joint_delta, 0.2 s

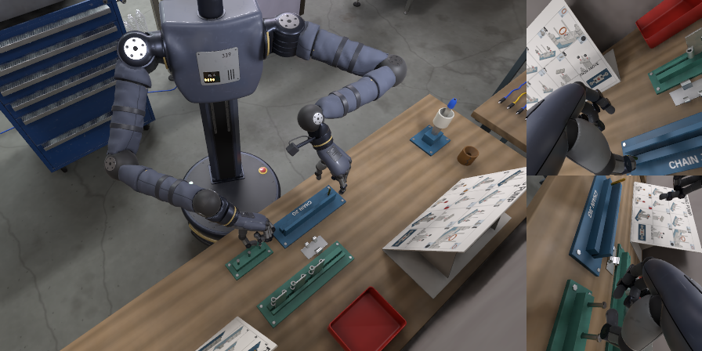R joints 51 22 -58 86 67 -50 -62, 602 28 62, 53 15 -84, -15 99 8, 7, tips 18 31 106, 18 62 108, 6 44 74, -10 41 66, -22 39 60. L joints 81 57 -87 127 45 -99 102, 491 263 145, 4 3 -100, -82 -58 -5, 45, tips 15 -5 125, 15 -86 125, 6 -44 74, -10 -40 66, -22 -39 60. Torso joints 690. Camera 1023 -75 1051, -55 14 -82, 22 98 1

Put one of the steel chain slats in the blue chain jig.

R500500500501500500500501t500500500i500500500m499500500r500500500l500500500 L493430511438520425579484t500487500i500512500m500500500r500500500l500500500
